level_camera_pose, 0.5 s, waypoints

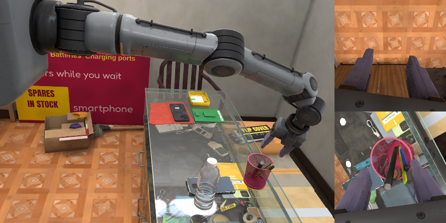R 419 589 830, -18 92 34, 93 27 -24, 60. L -640 661 1160, 0 100 0, 8 0 100, 50. Base. Camera 1723, 5 50 87, 100 -9 0
R605647458482592534593527476060 L340665540500600500508500600050 B500500500

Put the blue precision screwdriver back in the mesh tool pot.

R595636465482592534593527476060
